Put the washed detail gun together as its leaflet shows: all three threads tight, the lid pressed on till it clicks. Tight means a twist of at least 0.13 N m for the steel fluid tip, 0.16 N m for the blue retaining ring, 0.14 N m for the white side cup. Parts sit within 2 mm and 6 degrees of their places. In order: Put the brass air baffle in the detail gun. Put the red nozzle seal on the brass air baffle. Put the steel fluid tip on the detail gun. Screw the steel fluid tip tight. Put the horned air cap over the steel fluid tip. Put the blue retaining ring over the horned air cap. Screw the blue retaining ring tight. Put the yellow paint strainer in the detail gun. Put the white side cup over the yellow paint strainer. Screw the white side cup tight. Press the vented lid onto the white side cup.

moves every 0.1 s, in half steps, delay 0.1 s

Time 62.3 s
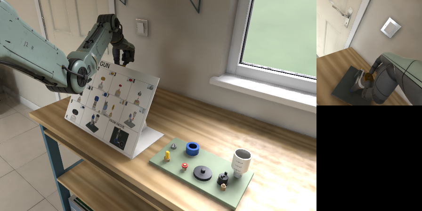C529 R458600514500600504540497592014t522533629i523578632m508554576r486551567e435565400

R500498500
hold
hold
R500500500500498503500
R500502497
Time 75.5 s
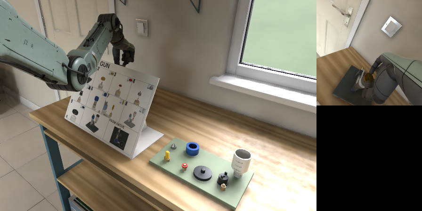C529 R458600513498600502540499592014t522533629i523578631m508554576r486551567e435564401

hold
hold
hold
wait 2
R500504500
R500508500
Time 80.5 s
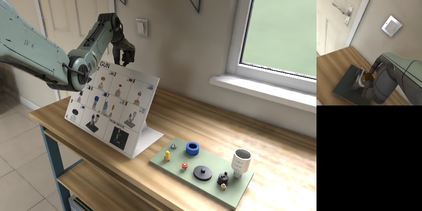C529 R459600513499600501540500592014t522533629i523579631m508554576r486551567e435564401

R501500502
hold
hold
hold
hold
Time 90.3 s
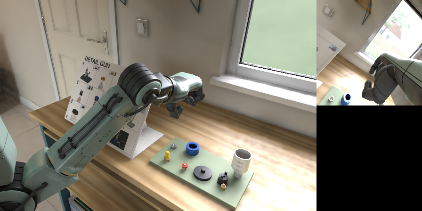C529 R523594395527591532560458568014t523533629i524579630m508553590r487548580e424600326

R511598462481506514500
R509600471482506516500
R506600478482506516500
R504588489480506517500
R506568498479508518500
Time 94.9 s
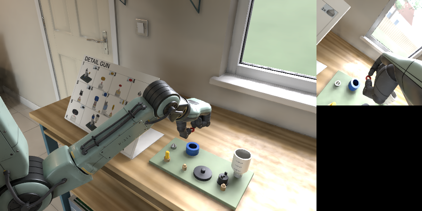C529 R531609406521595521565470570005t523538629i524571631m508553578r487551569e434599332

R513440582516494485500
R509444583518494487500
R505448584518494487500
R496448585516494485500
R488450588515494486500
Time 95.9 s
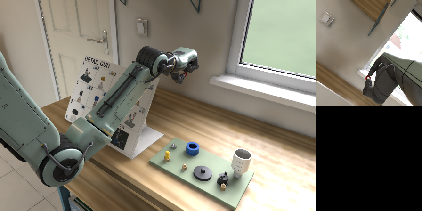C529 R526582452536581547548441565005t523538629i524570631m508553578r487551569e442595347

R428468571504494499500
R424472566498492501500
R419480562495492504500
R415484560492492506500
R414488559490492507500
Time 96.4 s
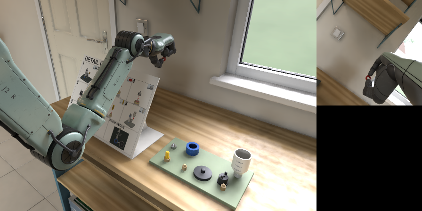C529 R502574472531582548544443569005t523538629i524570631m508553578r487551569e440592359

R415492560486492508500
R415498560484492509500
R416504562484492509500
R420510564483494510500
R423516567483494510500
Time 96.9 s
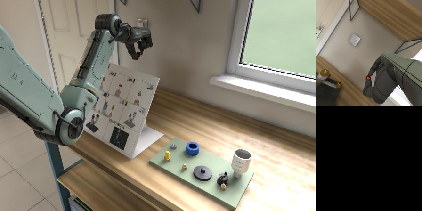C529 R481574487522589539543455578005t523538629i524570631m508553578r487551569e437588371

R426524572483494510500
R433534574480494510500
R442542573480494510500
R453558567481492511500
R467568559481494511500
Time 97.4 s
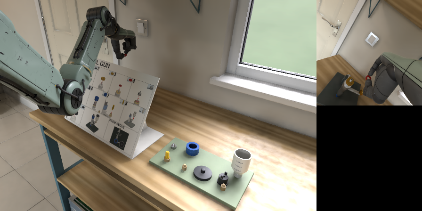C529 R462584506512597522542475587005t523538629i524570631m508553578r487551569e433577389

R483562540480494510500
R494550522482494509500
R500534507486496508500
R503520500492498506500
R502508499
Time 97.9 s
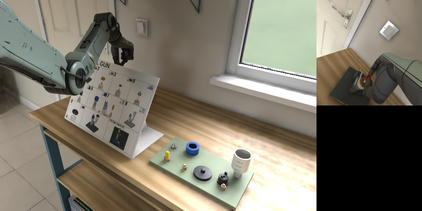C529 R458598514503600505539494592005t523538629i524570631m508553578r487551569e434566399

R502504499500500500500
hold
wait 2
R502502499500500503500
R502504499499500506500
R502508499499500506500
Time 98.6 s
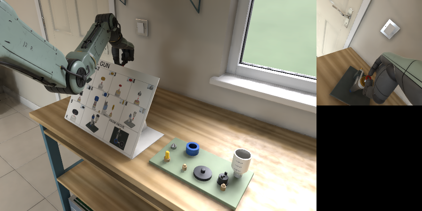C529 R458599513502600504539495592005t523538629i524570631m508553578r487551569e434566400

R500510500
R500510500
R499510498
R499512498
R500514500
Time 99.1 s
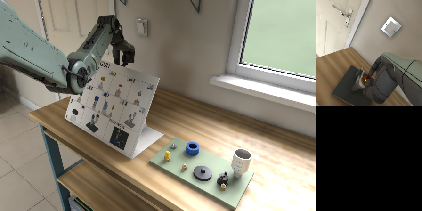C529 R458601513499600504539497592005t522538629i524570631m508553578r487551569e435566399

R501508502t501504498i500497499
Rt501503499i500498500m500500501r500500502
Rm500500502
Rm500499503r500499503
hold
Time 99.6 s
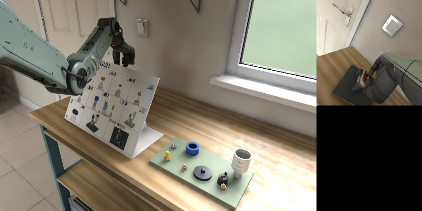C529 R458603513499600504539497592005t523538629i524570631m508553580r486550571e435566399

R500500500498500501500t500502499i500499499m500500501r500500501
Rt500501500i500501500m500501498r500501499
Rt500499500r500501498
Ri500501500
Rt500498500i500502500
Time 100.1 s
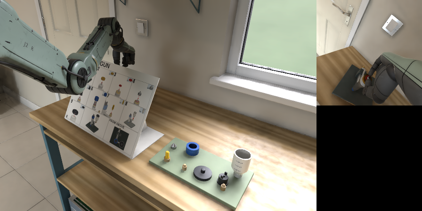C529 R458603513499600503539497592005t523538629i524571631m508553579r486551571e435566399

Rt500496500i499506500m500499504r500499504
R500500500t500493502i499508500m500500507r500499506
Rt499495500m500500507r500499506
Rt500499500m500500506r500499505
Rt500501499
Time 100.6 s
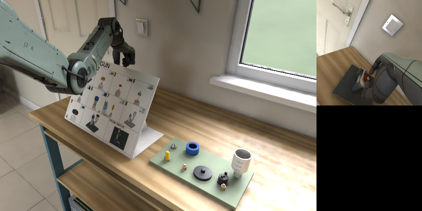C529 R458603513499600503539497592016t522531629i523579631m508553586r487549577e435566399

Rr500499502
Rm500500501
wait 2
R500482500502500499500
R502460496504498499500t500499500i500501499
R509444481512496496500
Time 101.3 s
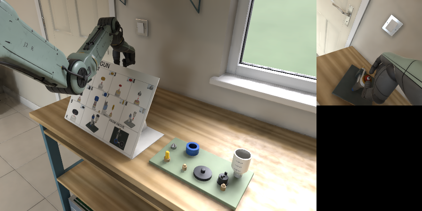C529 R458602513499600504539497592015t523533629i523580631m508552589r487548579e435566399

R518438467518494491500
R531440452523492491500
R548444437524492492500
R559454429524490492500
R568462427524490492500
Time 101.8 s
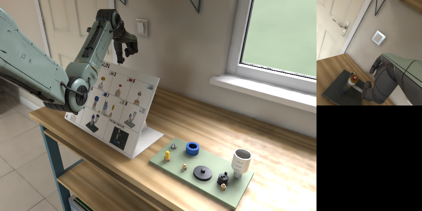C529 R465586504505597522533478592016t522532629i523581630m508553589r487548579e437576388

R576472428524490492500
R583480431522488493500
R587486433522488493500
R590492436524488495500
R590500436522488496500
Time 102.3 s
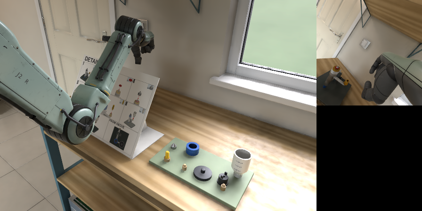C529 R486578485509589544521455587016t522532629i523581630m508553589r487548579e445587369

R590506436519488496500
R587514433516490498500
R582520429513490498500
R575528427509488498500
R566532424503488500500
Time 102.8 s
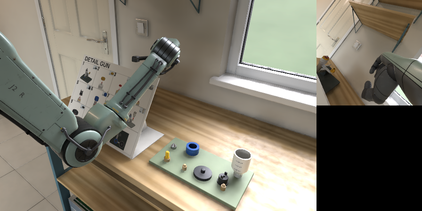C529 R510580468506580560510440580016t522532629i523581630m508553589r487548579e452590355

R552540419496488501500
R538548417490488500500
R525554417486488501500
R514556415480488500500
R504562418477488499500
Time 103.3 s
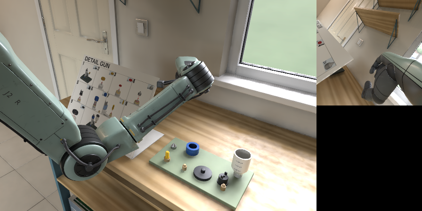C529 R523593442499583556499444583016t522532629i523581630m508553589r487548579e458591345

R494566422476488501500
R488570427474488499500
R484574432473488497500
R482582441470488497500
R483588453470490497500
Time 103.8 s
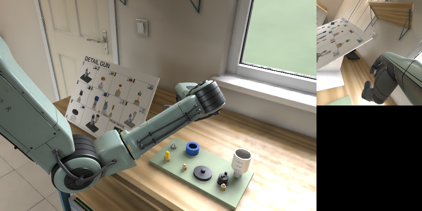C529 R520612421496593536489464592016t522532629i523581630m508553589r487548579e455593339

R485580469469490495500
R490564487468490494500
R496544498471490494500
R497528502476492495500
R498512501488496497500
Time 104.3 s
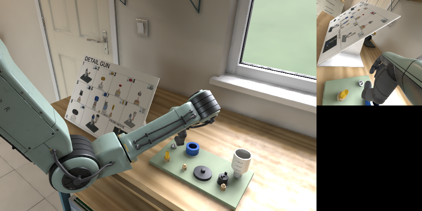C529 R518630414497599512479488597016t522532629i523581630m508553589r487548579e455593342

R498502501496500498500
hold
hold
hold
R501518502
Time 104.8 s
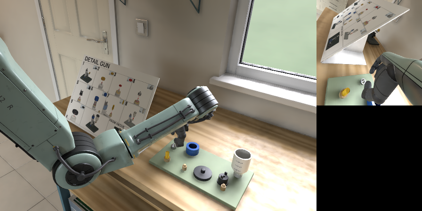C529 R517631414499600506478494597016t522532629i523581630m508553589r487548579e455592343

R500536503
R498538501
R498532501
R498530501
R500526503
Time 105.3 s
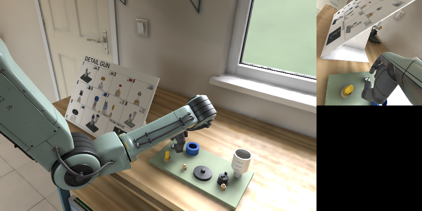C529 R517640415499600506478494597016t522532629i523581630m508553589r487548579e454593343

R501516502
hold
hold
Rt499501500i500499500
Rt499504500i500496500
hold
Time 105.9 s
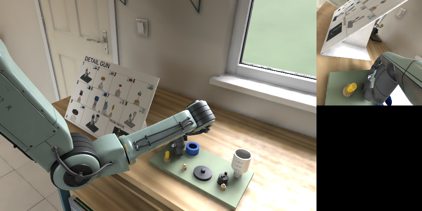C529 R517643415499600506478494597014t522533628i523579630m508553589r487548579e454593343

Rt500504501i501495501
Ri500495501
Ri500495500
Rt500502500i501494499
Rt500499500i500499499
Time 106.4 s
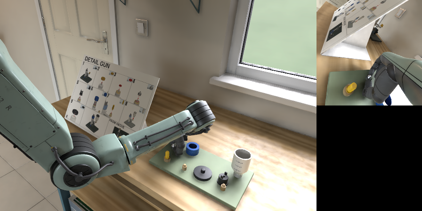C529 R517642415499600506478494597007t522536629i524572631m508553589r487548579e454593343

Rt500501499i500498499m500500499r500500499
Rt501504498i501496497m500500496r500500497
Rt501505498i501495497r500500496
Ri501495498m500500496
Rt501505499i501494499m500500496r500500497
Rt500505499m500500496r500500497
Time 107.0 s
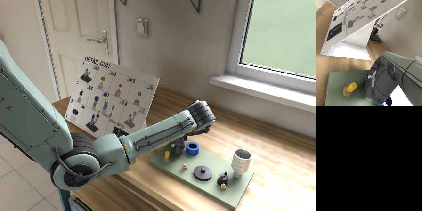C529 R517643415499600506478494597006t523537628i524572630m508553584r487548575e454593343

Ri501494498m500500496r500500497
R500496500m500500496r500501497
R500476500503500500500
R502450503510500503500m500500497r500501497
R508426514518502504500
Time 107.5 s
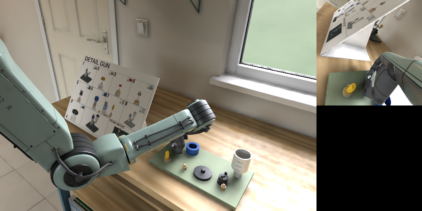C529 R517640415499600507478493597006t522537628i524571631m508553579r487549571e454593342

R514410529525502507500t501505498m500501498r500501498
R517410547528502507500
R518416559528504507500r500502499
R517422570528504507500
R512428576528504507500
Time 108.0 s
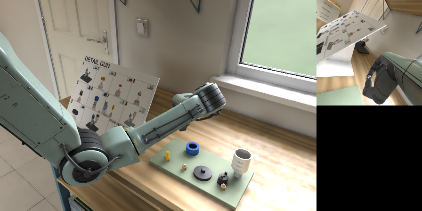C529 R521615428494595531482468593006t523537628i524571631m508554576r487551568e461589345

R507432580526504505500
R499436583527504503500
R487440587525506504500
R477446587522506503500
R463452585520506503500
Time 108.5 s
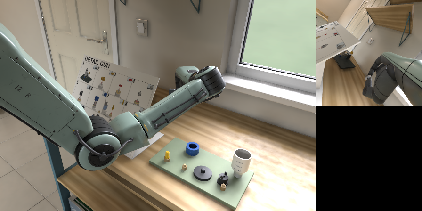C529 R521598449492586551486449585006t523537628i524571631m508554576r487552568e464586351

R449458582516506501500
R434464579508506501500
R423470574503504500500
R415476570496504498500
R410484567489506498500
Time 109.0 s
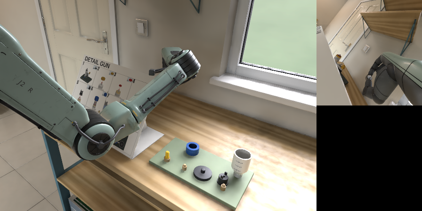C529 R504586474493580559491441580006t523537628i524571631m508554576r487552568e456586361

R409490565483506497500
R408494563480504497500
R409500565478504497500
R411506568476504498500
R415514573474504499500
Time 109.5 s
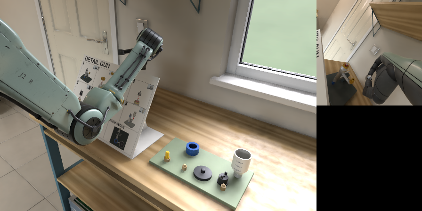C529 R479585492497590543494457590006t523537628i524571631m508554576r487552568e448583375

R419520575472504499500
R428530578472504499500
R440538574473504497500
R460538557473504497500
R479534535474502499500
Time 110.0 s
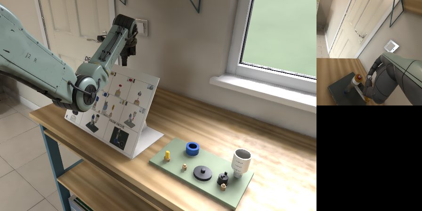C529 R460594511499598517497483598006t523537628i524571631m508554576r487552568e442569395

R494526515482502499500
R500516503492502499500
R502508499
hold
hold
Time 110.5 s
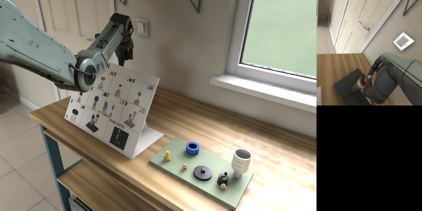C529 R458599514500600506499494600006t523537628i524571631m508554576r487552568e441564400

hold
hold
R502500499
R502504499
R502508499498500501500
R502508499
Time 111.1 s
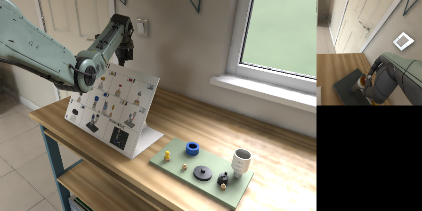C529 R458600514500600506499494600006t523537628i524571631m508554576r487552568e441564399

R500506500
R500506500
R500506500
hold
hold
